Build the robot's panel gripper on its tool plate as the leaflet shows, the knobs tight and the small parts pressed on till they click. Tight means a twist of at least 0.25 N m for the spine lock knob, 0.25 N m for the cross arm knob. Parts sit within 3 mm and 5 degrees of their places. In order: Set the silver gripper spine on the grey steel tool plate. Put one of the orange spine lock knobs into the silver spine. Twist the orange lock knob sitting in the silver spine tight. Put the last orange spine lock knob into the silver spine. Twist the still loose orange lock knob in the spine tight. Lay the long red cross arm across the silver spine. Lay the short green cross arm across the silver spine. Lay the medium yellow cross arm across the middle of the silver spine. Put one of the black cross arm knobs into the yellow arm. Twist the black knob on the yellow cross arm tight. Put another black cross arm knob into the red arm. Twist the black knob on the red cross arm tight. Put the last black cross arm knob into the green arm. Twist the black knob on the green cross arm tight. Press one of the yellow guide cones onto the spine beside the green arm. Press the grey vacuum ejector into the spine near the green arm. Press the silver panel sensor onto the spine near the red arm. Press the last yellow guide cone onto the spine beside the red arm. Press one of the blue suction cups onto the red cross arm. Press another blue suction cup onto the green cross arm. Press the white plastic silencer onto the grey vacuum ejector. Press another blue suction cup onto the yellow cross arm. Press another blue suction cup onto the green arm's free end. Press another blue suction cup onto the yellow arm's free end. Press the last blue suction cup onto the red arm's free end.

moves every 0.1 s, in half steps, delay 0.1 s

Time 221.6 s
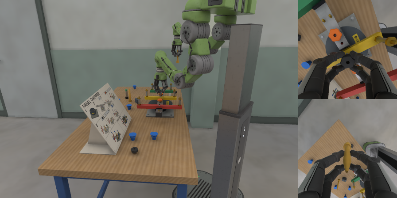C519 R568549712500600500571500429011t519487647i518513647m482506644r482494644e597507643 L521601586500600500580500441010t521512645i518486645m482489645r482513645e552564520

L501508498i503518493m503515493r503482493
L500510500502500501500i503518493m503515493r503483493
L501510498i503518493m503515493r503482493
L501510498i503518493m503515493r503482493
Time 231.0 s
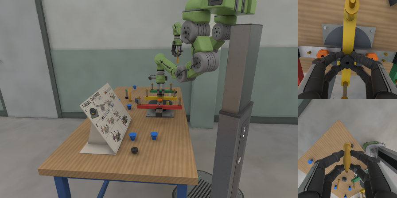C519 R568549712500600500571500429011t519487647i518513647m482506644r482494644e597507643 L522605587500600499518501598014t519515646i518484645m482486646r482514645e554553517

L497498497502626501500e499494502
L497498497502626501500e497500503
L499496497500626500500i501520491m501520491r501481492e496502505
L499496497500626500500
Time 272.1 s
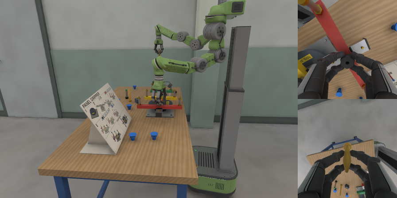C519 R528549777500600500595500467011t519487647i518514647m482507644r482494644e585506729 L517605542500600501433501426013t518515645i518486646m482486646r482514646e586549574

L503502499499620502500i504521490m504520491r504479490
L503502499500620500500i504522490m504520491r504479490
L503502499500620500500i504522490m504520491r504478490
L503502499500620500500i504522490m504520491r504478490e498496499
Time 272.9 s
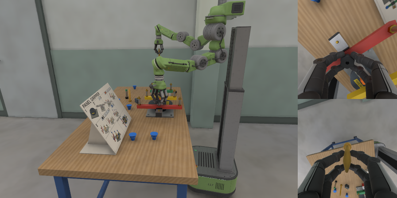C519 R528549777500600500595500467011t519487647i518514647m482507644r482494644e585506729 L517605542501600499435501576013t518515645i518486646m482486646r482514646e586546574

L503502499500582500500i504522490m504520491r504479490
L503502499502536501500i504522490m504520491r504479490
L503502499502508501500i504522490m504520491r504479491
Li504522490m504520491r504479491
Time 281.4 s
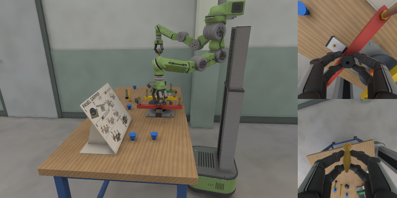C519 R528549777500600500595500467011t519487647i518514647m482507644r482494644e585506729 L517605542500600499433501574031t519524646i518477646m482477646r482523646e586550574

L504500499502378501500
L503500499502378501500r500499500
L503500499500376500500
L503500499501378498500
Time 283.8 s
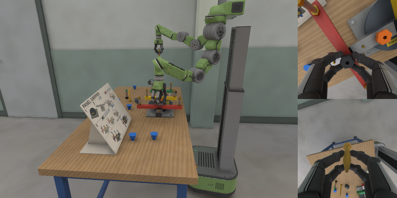C519 R528549777500600500595500467011t519487647i518514647m482507644r482494644e585506729 L517605542500600499562500579020t518518647i518482646m482482646r482518647e583568573

L503500499500620500500t500486494i500522491m500522491r500480491
L503500499500626500500t500479490i500532484m500531484r500470484
L503498499500628500500t500480490i500532484m500530484r500471484
L504498499500626500500t499482491i500529485m500526486r500474486
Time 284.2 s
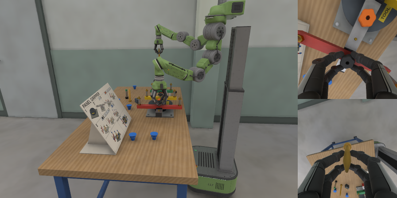C519 R528549777500600500595500467011t519487647i518514647m482507644r482494644e585506729 L517605542500600499598500518014t519515646i518484645m482487645r482515645e584566573

L504496499500626500500t498484492i500526487m500524488r500476488
L504496499500626500500t498485493i500525488m500523489r500477489
L504496499500626500500i500524488m500522489r500478489
L504496499500626500500
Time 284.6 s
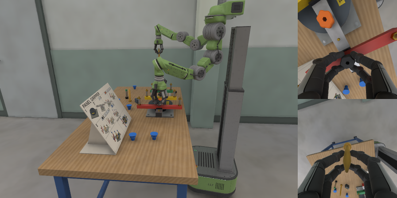C519 R528549777500600500595500467011t519487647i518514647m482507644r482494644e585506729 L516606542500600500575500434013t520514645i518485645m482487645r482514645e584563573

L504496499499626502500i500524489m500522489r500478490
L504496499499626502500
L504496499500626500500
L503496497498626499500
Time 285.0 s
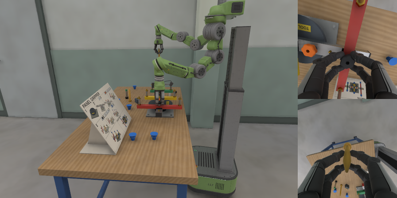C519 R528549777500600500595500467011t519487647i518514647m482507644r482494644e585506729 L516606542500600501496501400013t520514645i518485645m482487645r482514645e585560574

L503496497499626502500t499486494i500523489m500521490r500479490
L503496497499628502500
L503496497499626502500
L503496497499626502500m500520490
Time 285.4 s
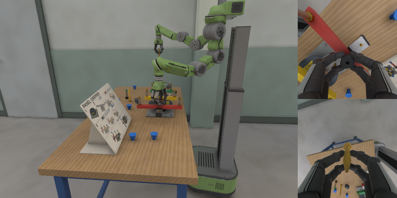C519 R528549777500600500595500467011t519487647i518514647m482507644r482494644e585506729 L517606542500600501419501441013t520514645i518485645m482487645r482514645e585556574

L503496497499626502500i500522490r500480490
L501496496500626500500r500480491
L501496498500626500500t498487494
L501496498499626502500
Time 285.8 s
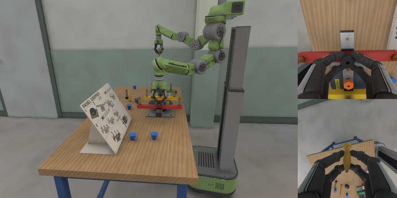C519 R528549777500600500595500467011t519487647i518514647m482507644r482494644e585506729 L517606542501600500404501527013t520514645i518485645m482487645r482514645e586553574

L501496498499626502500
L501496498499626502500
L501498498500628500500
L503498499500620500500
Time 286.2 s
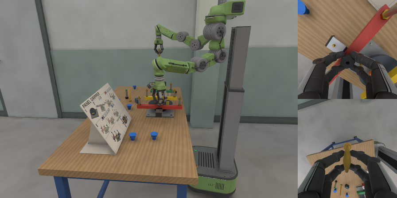C519 R528548777500600500595500467011t519487647i518514647m482507644r482494644e585506729 L517606542500600499460501592014t520515645i518485645m482487645r482514645e587549574

L502496501500578500500
hold
Lt499489495i500518492m500516492r500483492
Lt499487494i500521490m500519491r500481491
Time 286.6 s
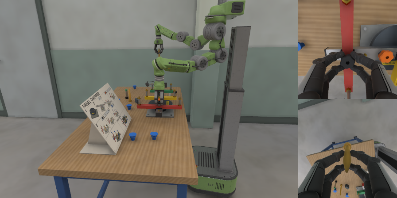C519 R528548777500600500595500467011t519487647i518514647m482507644r482494644e585506728 L517606542500600499516501599014t520515645i518485645m482487645r482514645e587547575

Lt499491496i500515494m500513494r500487494
Lr500486494
Lt499492497i500513495m500511495r500488495
Lt499499499i500505498m500502498r500496498
L502498501502498501500t499507501i500495501m500492501r500506501
L502498501502496501500t499509501i500492501m500489501r500510501
L502498501500470500500t499509501i500491501m500488502r500510501
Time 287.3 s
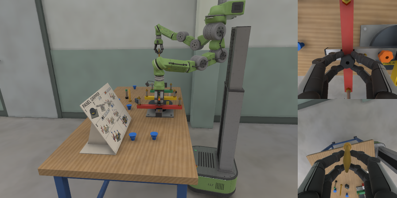C519 R528548777500600500595500467011t519487647i518514647m482507644r482494644e585506729 L517606542500600499515501599018t520517646i518483646m482485645r482516645e587547575

L503498499500424500500i500492500r500508501
L503500499500390500500t499502500i500497500m500497500r500503500
Rt500510496i501486494m500494497r500506497 L503500499500378500500
L503500499500378500500t500499500i500501500m500501500r500499500
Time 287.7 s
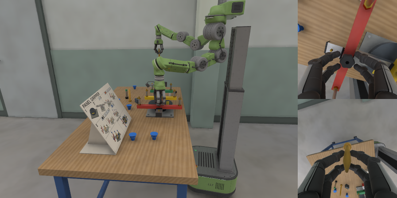C519 R528549777500600500595500467011t519487647i518514647m482507644r482494644e585506729 L517605542500600500470500595035t519525647i518474647m482474647r482526646e587549574

L503500499501376498500m500501500
L503500499501376498500
L501498498500376500500
L503500499500378500500
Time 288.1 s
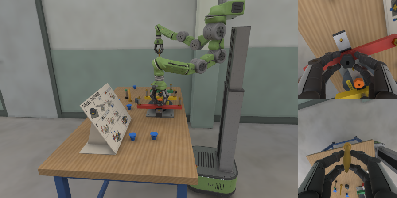C519 R528549777500600500595500467011t519487647i518514647m482506644r482494644e585506729 L517605542501600500408501538033t519524646i518475646m482475647r482525646e586553574

L503498499500378500500
L503500499500378500500
L503500499500378500500
L503500499500378500500
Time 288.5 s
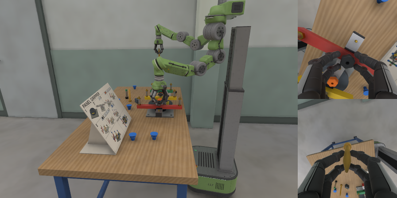C519 R528549777500600500595500467011t519487647i518514647m482506644r482494644e585506729 L517605542500600500411500454033t519524646i518475646m482475647r482525646e585557574

L502498501500378500500
L500498500500376500500
L503500499502378501500
L503500499502378501500
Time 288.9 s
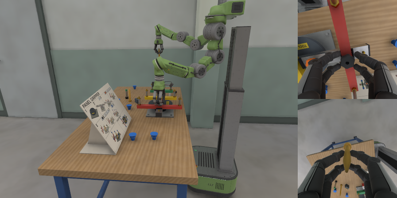C519 R528549777500600500595500467011t519487647i518514647m482506644r482494644e585506729 L517605542500600500478500402033t519524646i518475646m482475647r482525646e585561574

L503500499501378498500
L501498498501376498500
L503498499500376500500
L503498499500378500500
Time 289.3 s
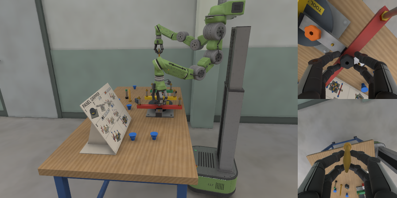C519 R528549777500600500595500467011t519487647i518514647m482506644r482494644e585506729 L517605542500600500561500421033t519524646i518475646m482475647r482525646e584564573

L502498501500378500500
L502500501502376501500
L503500499500376500500
L503498499500376500500t500495500i500505500m500505500r500495500
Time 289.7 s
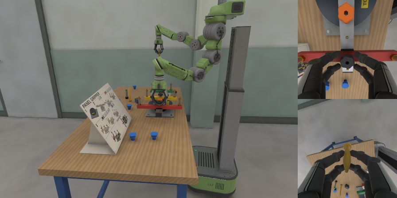C519 R528549777500600500595500467011t519487647i518514647m482506644r482494644e585506729 L517606542500600500600500507033t519524646i518475646m482475647r482525646e583568573

L503498499500378500500t500490500i500510500m500510500r500490500
L503500499500396500500t500493498i500510497m500510497r500490497
L503498499500430500500t500499500i500501500m500501500r500499500
L502498501500490500500t500499500i500501500m500501500r500499500
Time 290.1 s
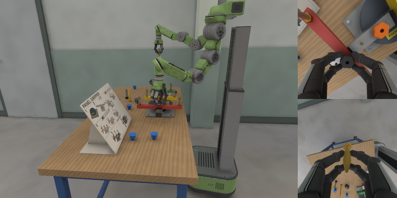C519 R528549777500600500595500467011t519487647i518514647m482506644r482494644e585506729 L517606542500600499566500575019t519518646i518482646m482483646r482517646e582570572

L503498499500560500500t500489497i500514496m500514496r500487496
L503500499500608500500t500480492i500528488m500528488r500473488
L503498499502624501500t500474486i500537479m500536479r500464479
L503498499502626501500t499478489i500532483m500530483r500469483
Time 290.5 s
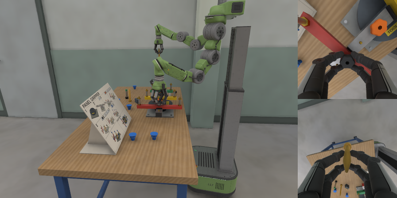C519 R528549777500600500595500467011t519487647i518514647m482506644r482494644e585506729 L517606542500600499587500549014t519515646i518485646m482486646r482515646e583569573

L503498499499626502500t499482491i500528486m500526486r500473486
L504496501499626502500t499484492i500525487m500523488r500476488
L504496499500628500500t499485494i500523489m500521490r500478490
L503498499500626500500t499486494i500522489m500521490r500479490
